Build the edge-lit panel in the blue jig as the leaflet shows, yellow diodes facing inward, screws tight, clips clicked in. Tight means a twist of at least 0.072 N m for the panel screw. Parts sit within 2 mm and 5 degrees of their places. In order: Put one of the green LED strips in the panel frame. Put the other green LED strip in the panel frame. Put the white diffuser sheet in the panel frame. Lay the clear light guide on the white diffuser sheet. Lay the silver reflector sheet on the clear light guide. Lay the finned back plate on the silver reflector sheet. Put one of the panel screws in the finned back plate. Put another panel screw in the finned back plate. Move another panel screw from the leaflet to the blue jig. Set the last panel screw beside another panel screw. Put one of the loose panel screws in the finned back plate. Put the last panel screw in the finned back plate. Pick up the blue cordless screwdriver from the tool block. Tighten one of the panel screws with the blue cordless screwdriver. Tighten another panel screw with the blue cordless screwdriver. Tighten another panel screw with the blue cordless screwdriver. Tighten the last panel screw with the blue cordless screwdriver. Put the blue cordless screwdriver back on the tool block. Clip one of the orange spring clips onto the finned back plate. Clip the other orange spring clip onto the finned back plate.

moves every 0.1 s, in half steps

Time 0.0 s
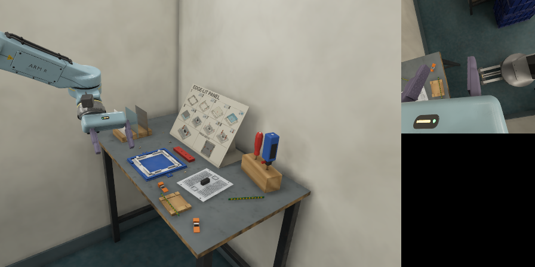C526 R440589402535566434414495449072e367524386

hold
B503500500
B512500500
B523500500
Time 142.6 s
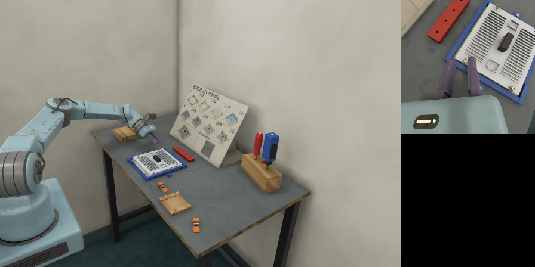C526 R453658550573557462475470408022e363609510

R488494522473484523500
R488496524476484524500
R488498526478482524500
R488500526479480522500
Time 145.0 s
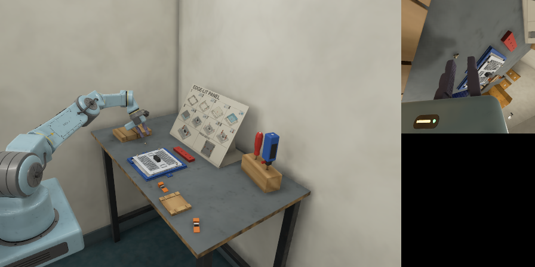C526 R437660577551583478586450506022e388606511

R491502508487468516500
R491504508487468516500
R493502505489468516500
R493504505489468516500
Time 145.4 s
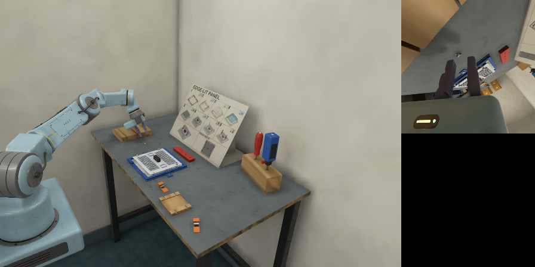C526 R435661578545587482587462532022e388605511

R492504503489468516500
R494504501491468516500
R496500499491468516500
R494500499491466516500
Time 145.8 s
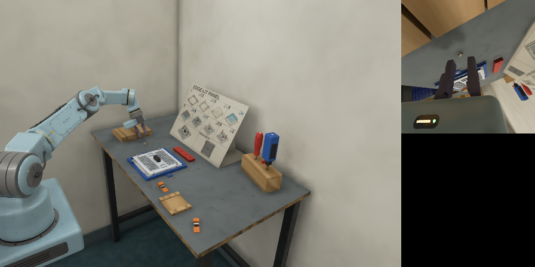C526 R434661578539591485579475555022e388601510

R496504499491466516500
R495502497492466513500
R497502494492466513500
R497500494492466515500
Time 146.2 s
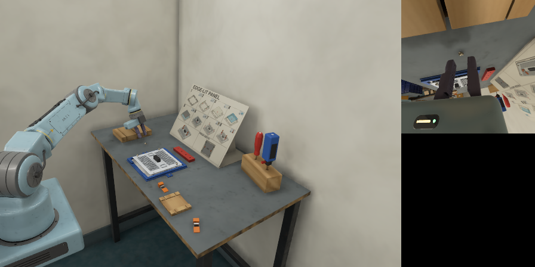C526 R433662578534593488566485573022e388596510

R499502494494466515500
R501502492494466515500
R500502490494466515500
R504502489496466515500e501478494
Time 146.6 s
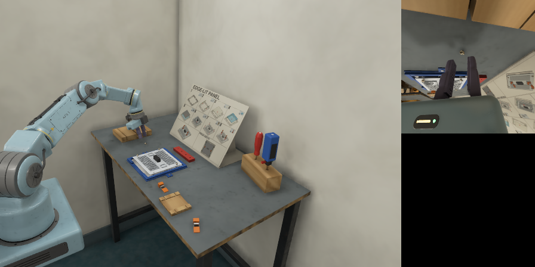C526 R433662576525597492544496590022e389591508

R503500491498472512500e497484496
R501500494499480508500e499486496
R501500496
hold
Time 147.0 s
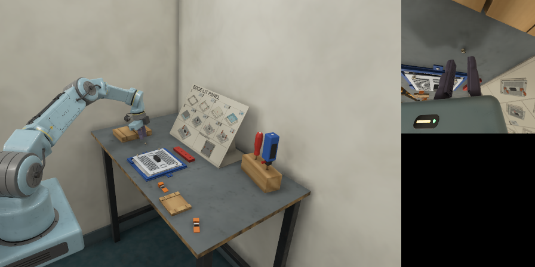C526 R433662574521598495533498595022e389588508

hold
hold
R504524497498494500500
R507544493498490500500
R505544491
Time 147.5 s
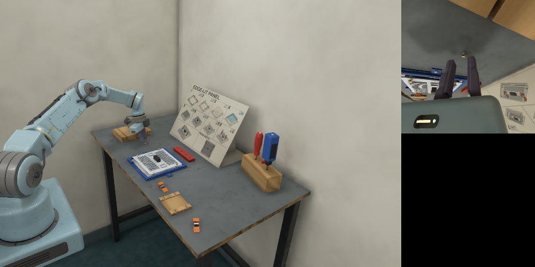C526 R434667574521598494529499596022e389590508

R501526494
R499514496
hold
hold
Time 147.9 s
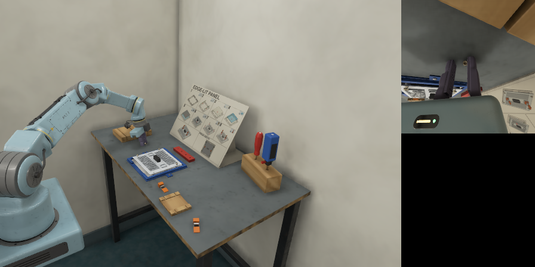C526 R434671573521598495529499596022e389591509

R500500500500500500478
hold
hold
hold
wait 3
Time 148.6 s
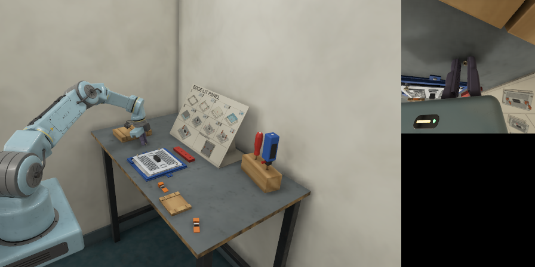C526 R434671573521598495529499596008e389591509

hold
hold
hold
R500498500
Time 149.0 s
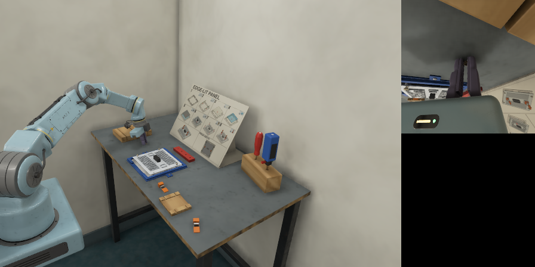C526 R434671573521598495529499596007e389591509

R500488500
R500478500500500502500
R500474498505502507500
R502476489508506513500
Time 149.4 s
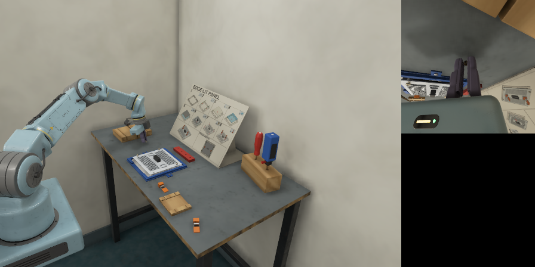C526 R434667573519598496529498596007e389588508

R509472472514512520500
R516472453517516526500
R524472435519516529500
R526476427519514529500
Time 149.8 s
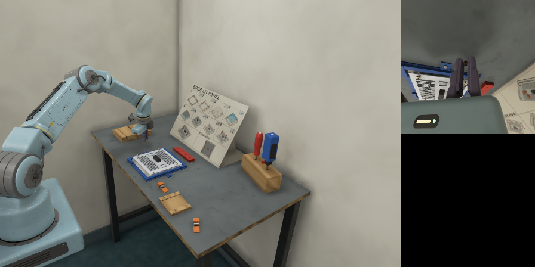C526 R437661563502600507539493592007e396572502

R529480420519514529500
R532484415519516529500
R534488411521516529500
R535490409521514529500
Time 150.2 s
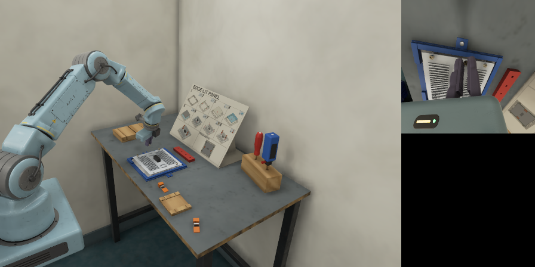C526 R444658545482596523551489585007e411557488

R537490407519514529500
R537492407519514529500
R537496407521514529500
R537498405521514529500
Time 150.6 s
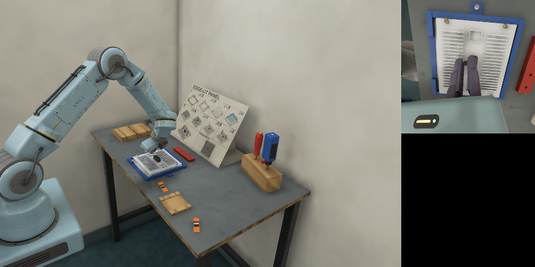C526 R452656525466586539562489577007e430550472

R537500407521512529500
R534502411519512529500
R532506415519512531500
R527510422519512531500
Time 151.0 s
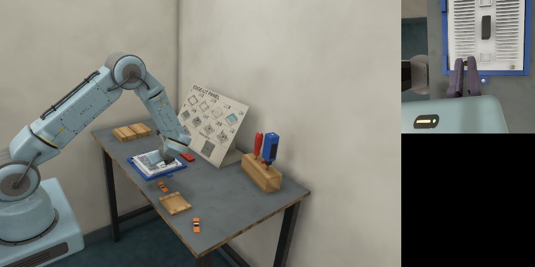C526 R460657505453570555571493570007e447553455

R518518440519512531500
R508524462517512530500
R498524488509508519500
R493520505
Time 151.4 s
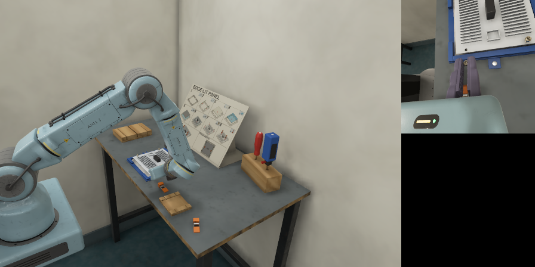C526 R462661496446553566577500563007e459562445

R491512510
hold
hold
hold
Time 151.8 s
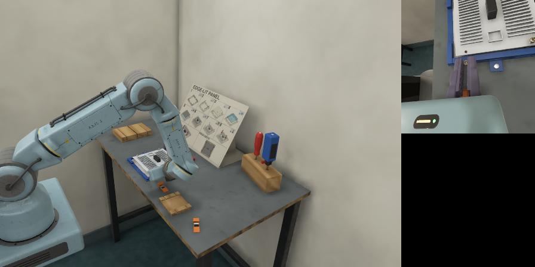C526 R461663497446553566578501563007e460563446

R485502517
R469502532
R474506527
R490508512
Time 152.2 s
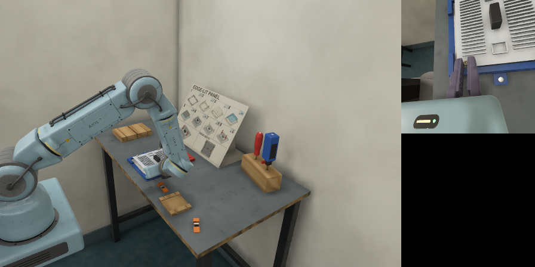C526 R457664502446553566577501563007e458563449

R498512502
R498512502
R500508500
hold
hold
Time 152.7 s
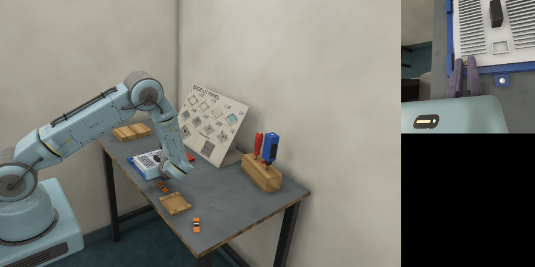C526 R456666502446553566577501563007e459564449

R500502500500500500510
R500502500500500500505
hold
hold
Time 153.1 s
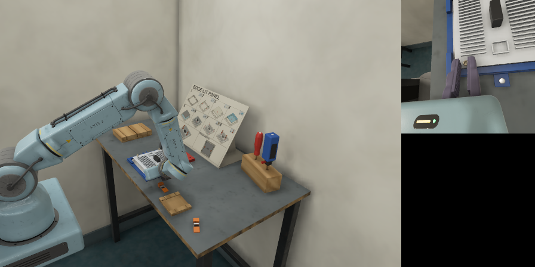C526 R456666502446553566577500563012e459564449

R502494500
R504482501
R505478503
R502488502
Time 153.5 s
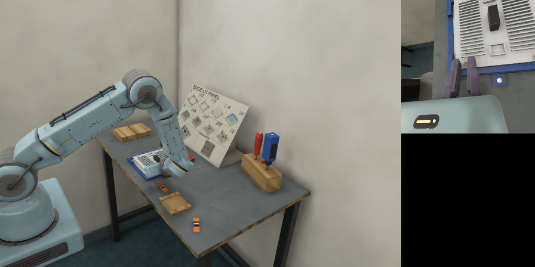C526 R457663503446553566577501563013e458562449

hold
R500500500
hold
R504492501500506500540
R511480502498518498540
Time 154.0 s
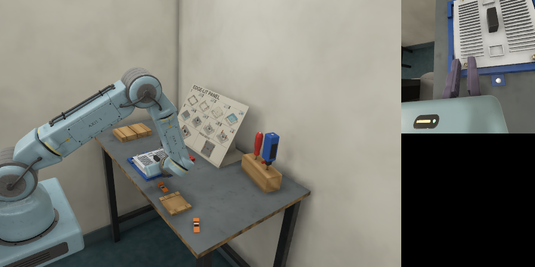C526 R457662503447553566578501562013e457561448

R523470502496528499540
R535464504496534501540
R549462502496538503528
R559460498496538503500
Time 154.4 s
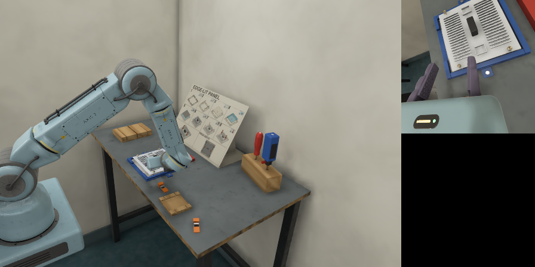C526 R463656503461554574589502545055e454554444

R566460495494538503500
R572462494494538503500
R578462493495538505500
R583462490495536505500
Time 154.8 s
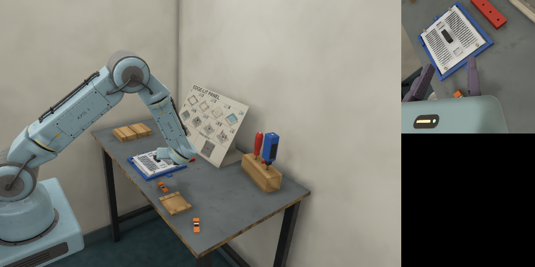C526 R480646502485557581599506514062e451548440

R587462489495536505500
R589462489492538503500
R591464487492538503500
R593464484492536503500
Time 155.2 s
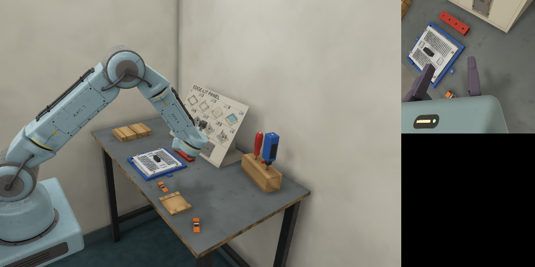C526 R499638500505561579599510486062e449545438

R596464482492538503500
R592464482494538503500
R592464480494538501500
R590466479492536501500
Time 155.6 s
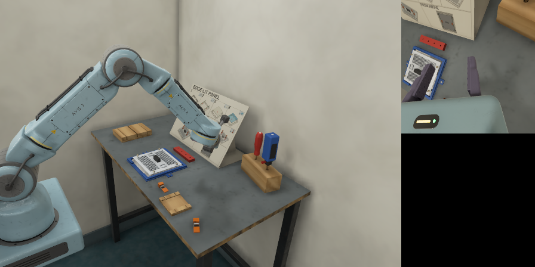C526 R520630496525565572590511458062e448544439

R590466481492536499500
R588468481494538499500
R583468478495538497500
R580468478493538495500
